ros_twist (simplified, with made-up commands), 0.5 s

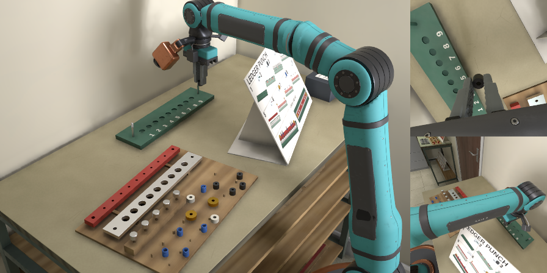R 761 -87 165, 0 1 -100, -100 10 0, 17. Base. Camera -143 1001 878, 53 -65 -55, -78 -63 0

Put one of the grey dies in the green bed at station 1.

twist: {linear: {x: 0.166, y: -0.129, z: -0.145}, angular: {x: 0.01, y: 0.01, z: 0.25}}
gripper: {position: 0.000}
cmd_vel: {linear: {x: 0.000, y: 0.000}, angular: {z: 0.000}}
